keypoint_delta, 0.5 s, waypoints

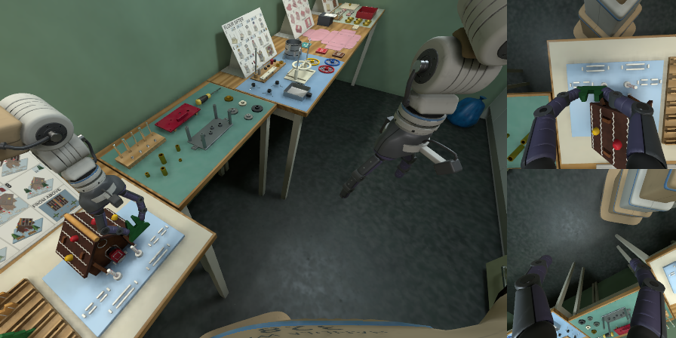R 246 361 277, 0 100 0, -93 0 -37, 123, tips 0 -70 146, 0 70 147. L -308 519 265, 23 96 -14, -52 -1 -86, 30, tips 0 23 145, 0 -23 146. Base. Camera 672, 0 76 65, 100 0 0

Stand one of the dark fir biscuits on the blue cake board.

R500501500496499498505499501t500500500 L515572530508501515493500490t500491497i500514496
